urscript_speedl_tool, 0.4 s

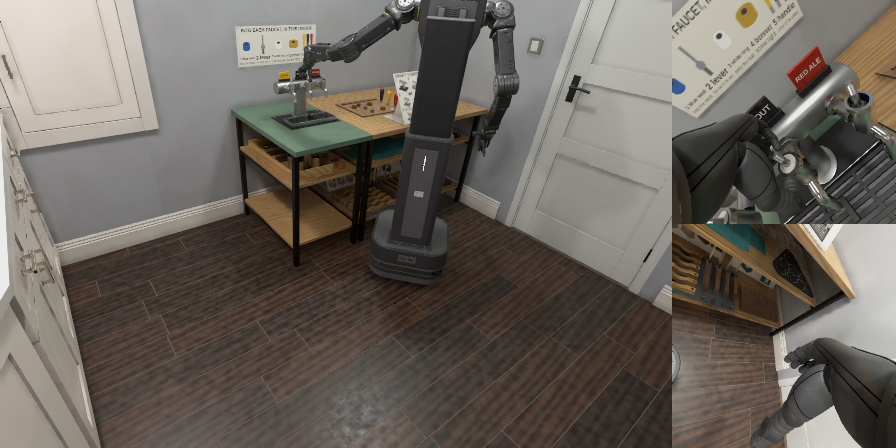R 840 793 1999, 16 98 -11, 11 10 99, 81, tips 13 -10 103, 18 89 104, 3 90 105, -11 90 102, -24 88 86. L -135 533 2277, 5 100 3, 52 0 -86, 21, tips 14 -16 91, 13 -63 91, 5 -37 61, -9 -35 53, -18 -33 48. Base. Camera 1515, 3 55 84, 100 -5 0

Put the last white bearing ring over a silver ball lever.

speedl(in_tool([0.000, 0.000, 0.000, 0.00, 0.00, 0.00]), a=5) # right
rq_move(0) # right
set_thumb([0.000, 0.000, 0.000]) # right
set_index([0.000, 0.000, 0.000]) # right
set_middle([0.000, 0.000, 0.000]) # right
set_ring([0.000, 0.000, 0.000]) # right
set_little([0.000, 0.000, 0.000]) # right
speedl(in_tool([0.002, -0.001, -0.028, 0.00, 0.00, 0.00]), a=5) # left
rq_move(194) # left
set_thumb([0.000, 0.000, 0.000]) # left
set_index([0.001, 0.003, 0.000]) # left
set_middle([0.000, 0.000, 0.003]) # left
set_ring([0.000, 0.003, 0.004]) # left
set_little([0.002, 0.000, 0.002]) # left
set_base([0.000, 0.000, 0.000])
